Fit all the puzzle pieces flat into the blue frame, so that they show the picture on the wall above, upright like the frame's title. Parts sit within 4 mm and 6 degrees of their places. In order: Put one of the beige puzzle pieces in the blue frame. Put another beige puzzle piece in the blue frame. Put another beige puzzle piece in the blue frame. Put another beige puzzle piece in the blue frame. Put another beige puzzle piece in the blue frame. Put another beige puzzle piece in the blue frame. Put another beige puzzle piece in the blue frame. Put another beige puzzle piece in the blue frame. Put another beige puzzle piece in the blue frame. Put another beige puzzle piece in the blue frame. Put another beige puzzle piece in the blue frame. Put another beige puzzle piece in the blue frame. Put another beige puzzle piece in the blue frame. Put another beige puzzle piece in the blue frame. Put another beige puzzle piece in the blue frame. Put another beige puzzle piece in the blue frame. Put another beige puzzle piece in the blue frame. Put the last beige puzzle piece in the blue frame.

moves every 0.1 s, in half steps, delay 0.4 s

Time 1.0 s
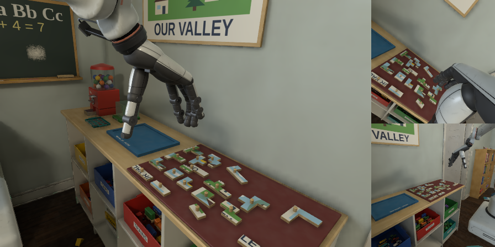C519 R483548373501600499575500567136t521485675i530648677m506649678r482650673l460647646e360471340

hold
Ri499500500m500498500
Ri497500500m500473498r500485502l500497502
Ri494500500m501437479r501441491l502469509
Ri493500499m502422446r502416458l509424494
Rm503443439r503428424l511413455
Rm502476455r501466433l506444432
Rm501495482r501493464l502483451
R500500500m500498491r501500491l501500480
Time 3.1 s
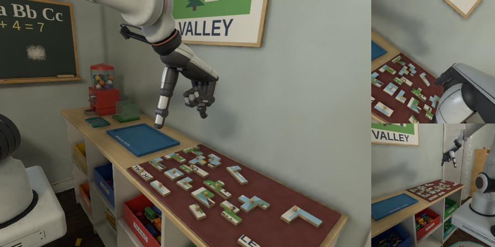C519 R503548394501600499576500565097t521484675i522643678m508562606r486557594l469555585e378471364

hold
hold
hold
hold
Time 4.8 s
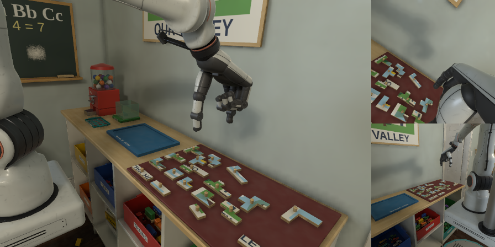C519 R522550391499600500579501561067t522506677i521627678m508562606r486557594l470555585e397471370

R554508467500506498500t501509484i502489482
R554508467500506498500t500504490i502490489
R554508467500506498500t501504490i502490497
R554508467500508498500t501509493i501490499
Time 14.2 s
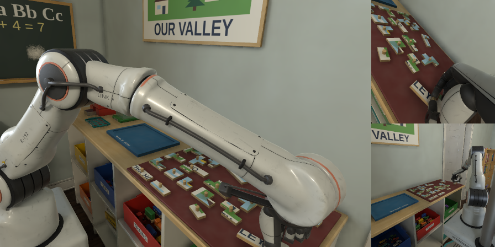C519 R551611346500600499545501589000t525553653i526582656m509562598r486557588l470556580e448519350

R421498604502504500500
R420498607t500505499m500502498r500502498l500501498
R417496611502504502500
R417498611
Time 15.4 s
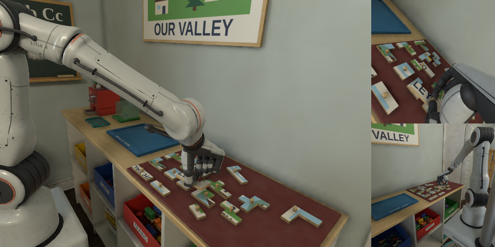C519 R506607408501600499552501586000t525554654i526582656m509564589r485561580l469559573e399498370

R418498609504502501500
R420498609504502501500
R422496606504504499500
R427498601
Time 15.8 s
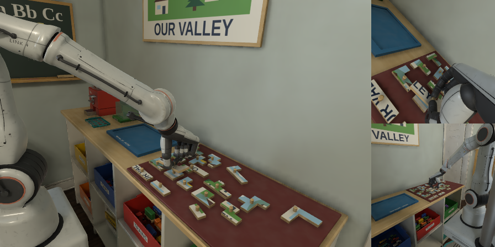C519 R489608432500600498554501584000t525554654i526582656m509564589r485561580l469559573e388499367

R427498601502502502500
R430498598502502502500
R433498593502502502500
R438500586504502501500
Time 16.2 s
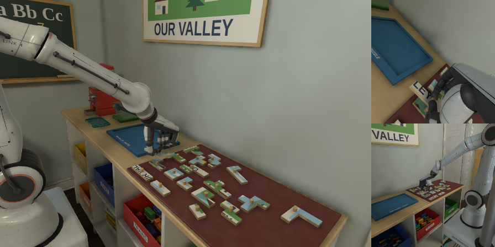C519 R472607455501600499556500583000t525554654i526582656m509564589r485561580l469559573e388499364

R452508568
R470518546502502502500
R483526526
R494532510
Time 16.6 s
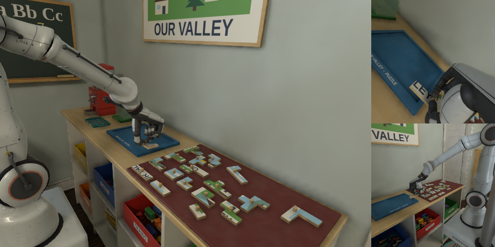C519 R458607474501600499557500582000t525554654i526582656m509564589r485561580l469559573e392498366

R498526502
hold
R502500498
hold
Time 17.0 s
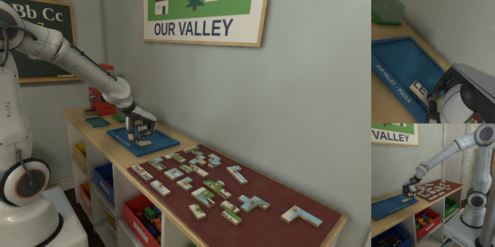C519 R450611485500600500558499581000t525554654i526582656m509564589r485561580l469559573e396498373

hold
hold
hold
R503498497
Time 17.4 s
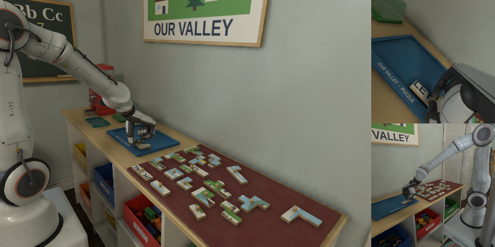C519 R450615486500600501558499582000t525554654i526582656m509564589r485561580l469559573e396498375

hold
hold
hold
R500500498503502497500t500504499i500497499
R500504498505502497500t500501500i500499500
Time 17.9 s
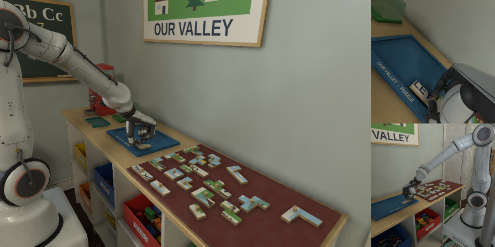C519 R451615485500600501558499581000t525554654i526582656m509564589r485561580l469559573e396498375

R500508498503502497500t499499501i499501501m500499502r500500501l501500501
R500512498t499496502i500501502m499498517r500496514l501496512
R501512496i500498502
R500510492t499500500i500500501m500499512r500498510l501498509
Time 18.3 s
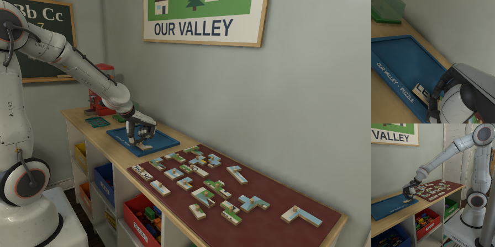C519 R451615485501600503559497581000t525558653i527577655m509564589r485561580l469559573e396498374

R499510488t500503499i500499499m500500499r500501499l501501499
R499510486t500505498i500498498m500500495r500500496l501501496
Ri500497499r500500496
R501508494t500503499m500500495r500500496l501501496
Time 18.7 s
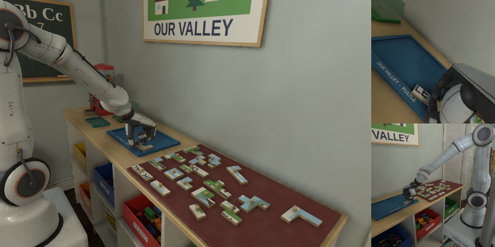C519 R451616486502600504559496581000t525555654i527577656m509562604r486557592l469555584e396498375

R501508496m500500496r500501496
Rm500500496r500501496l501501497
Rm500500496r500501496l500501497
hold
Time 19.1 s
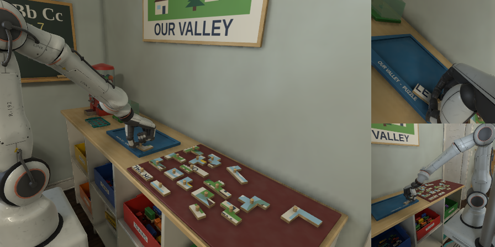C519 R450617484502600504559495581000t525558652i527576654m509562599r486557588l470556580e396498374

Rm500500496r500501496l500501497
R500504500500504500500m500500496r500501496l500501497
R501500504500506500500
R501498506500508500500m500501497r499502498l500501498
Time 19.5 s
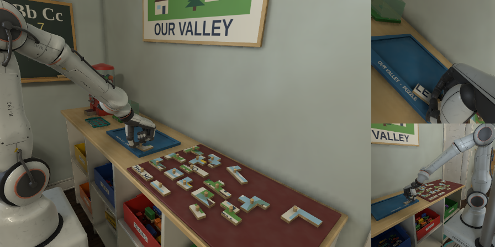C519 R450617484502600504559495581000t525558652i527576654m509562595r486558584l470558576e396498374

R501500506500508500500m500502498
Rt500504499i500498499
R500502500
R502504498
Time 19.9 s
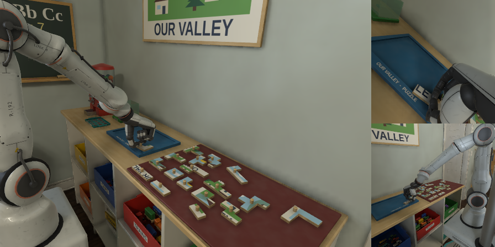C519 R450617485502600504562495578000t525558653i527576655m509562590r486559580l469559573e396498374

R503508495
R503508487
R504508481
R502508483
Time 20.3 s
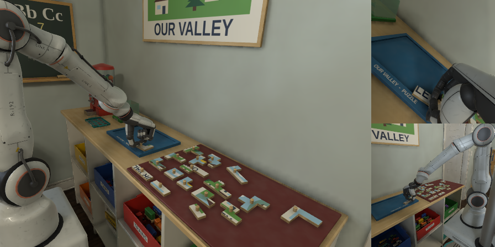C519 R450617486502600504564495577000t525559653i527576655m509564589r485560580l469560572e396498375

R502510489
hold
hold
hold
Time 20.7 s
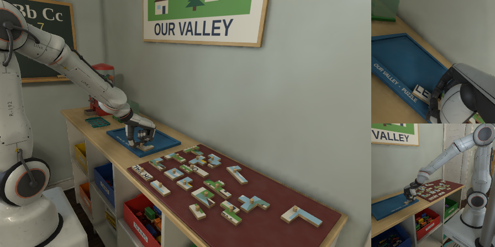C519 R451617484503600505564495577000t525560652i527576654m509564589r485560580l469560572e396498374

R501498496
R500488500500502500500
R505484503503508505500
R507486505505512511500t501502499
R506492501t501503499i501496499
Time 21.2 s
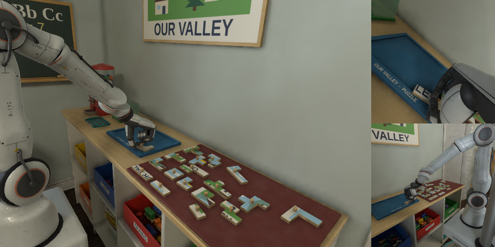C519 R451617484502600504564495577000t525560652i527576654m509564589r485560580l469560572e396498373

R504498499501504504500
hold
R500498498
R500496498
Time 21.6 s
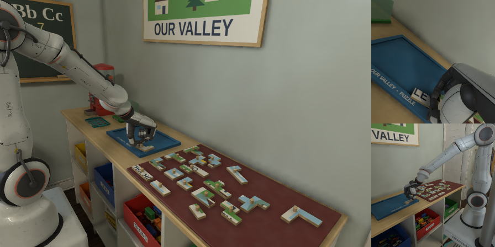C519 R452615484499600506568497574000t525559653i526577655m509564589r485560580l469560572e396498373

R500490498t500500499i500500499m500499504r500499502l501499502
R500482500t500492501i499507501m500497510r500499505l501498504
R500474500500498498500t499487502i498512501m500500511r501497512l501497510
R502470498500496498500t500488501m500500512l500498506
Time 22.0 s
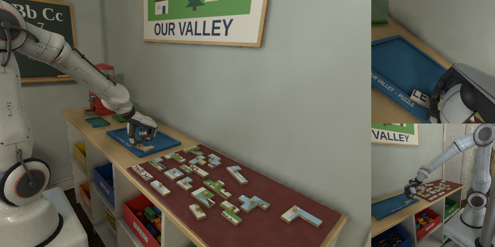C519 R452615484497600506569498572000t525559653i527576655m509564589r485560580l469560572e396498373

R503474497498488498500
R505486495496482499500m500499505r500500503l500500502
R509496494495474497500r499500502
R511500493495468497500
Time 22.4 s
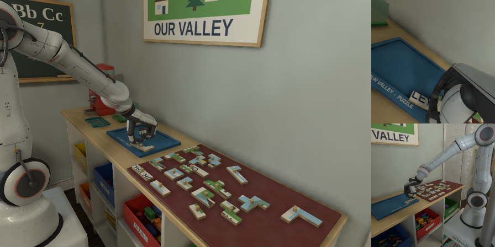C519 R452611484498600506569497573000t525552654i526582656m509561597r486559585l469557577e395498372

R509504494495468497500l501500502
R507510494497478497500
R505512495499486496500
R502508498l501499501
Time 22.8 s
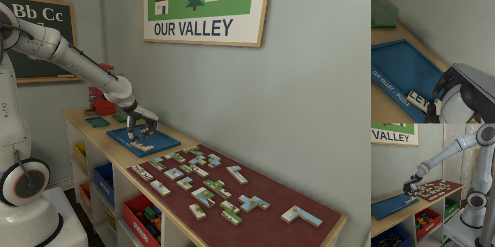C519 R453608483499600503556498583008t525545654i525588657m509561605r486557593l469556582e395498371

hold
R500500498
hold
hold
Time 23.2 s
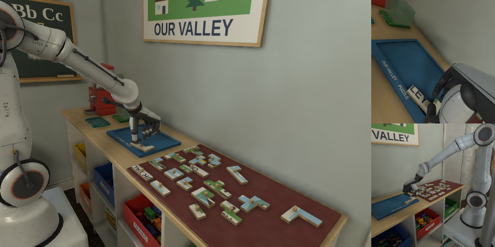C519 R455610482501600500543499590008t525545654i525588657m509561605r486557594l470556584e396498372

hold
hold
R498500498
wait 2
R501512496
R501526496498502502500
R500528498
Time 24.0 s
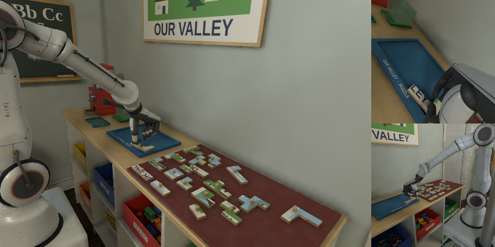C519 R454610482501600500543499590008t525545654i525588657m509561605r486557594l470555584e396498372

R500520500
R500516498
R502514498
hold
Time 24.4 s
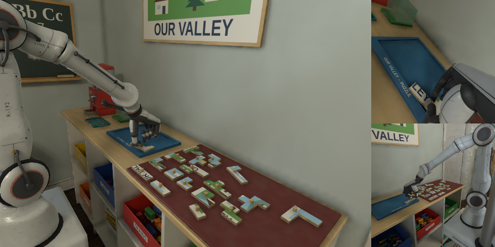C519 R454613482501600500543500590008t525545654i525588657m509561605r486557594l470555584e397498374

R500506498
Rt500500502
Rt499500503
hold
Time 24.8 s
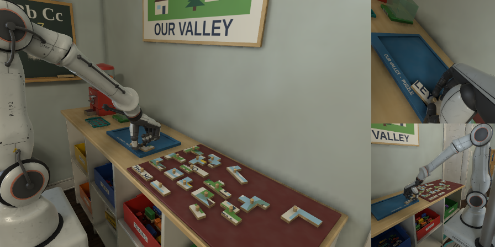C519 R454617482500600500543500590008t525545653i525588657m509561605r486557594l470555584e398498376

R500500500
R502496500t500499501i500498499
Rt500502499i500496498m500500497r500500497l500500498
Rt501505498i501493498m500499495r500500496l501500496
Rr500500496
R500498498m500500495r500500496l501501496
